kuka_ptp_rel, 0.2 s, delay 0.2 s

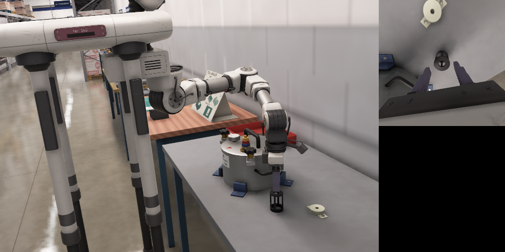R joints -20 92 102 126 95 79 105, 527 -257 100, 0 1 -100, -51 -86 -1, 56. Torso joints 689. Base. Camera -26 -1242 660, 25 92 -29, 95 -29 -9

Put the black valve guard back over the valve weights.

PTP_REL {A1 0.01, A2 -0.05, A3 0.06, A4 -0.02, A5 0.07, A6 -0.02, A7 0.00}
GRIP(56.8)
